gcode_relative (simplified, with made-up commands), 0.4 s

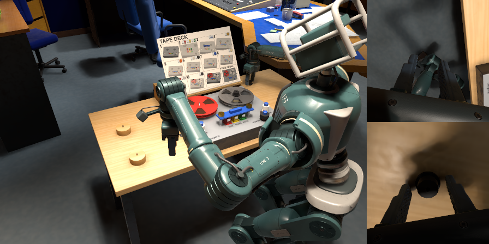R 482 -563 20, 0 0 -100, -12 -99 0, 52. L 350 399 253, 1 0 -100, 52 -85 0, 32. Base. Camera -65 929 838, 46 -66 -59, -83 -56 -2

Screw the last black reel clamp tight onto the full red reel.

T1 G91 G1 X0.1 Y0.0 Z0.7 A0.0 B0.0 C0.0 S12.5
